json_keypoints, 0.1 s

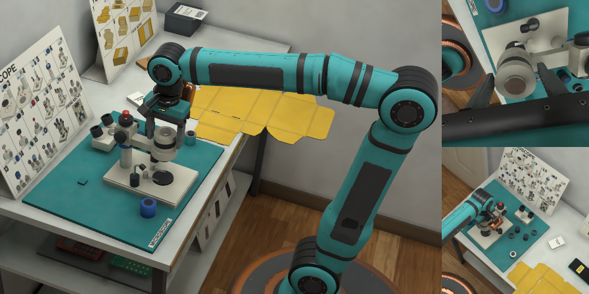R 519 -51 168, 0 0 -100, 98 -22 0, 72. Camera 249 1182 1158, 8 -78 -62, -98 -18 10
{"arm": {"points": [519.5, -50.4, 288.2, 474.7, -40.6, 168.1, 564.2, -60.6, 168.2]}}

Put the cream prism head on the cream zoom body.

{"arm": {"points": [519.3, -50.3, 299.1, 474.7, -40.5, 179.0, 564.2, -60.5, 179.1]}}
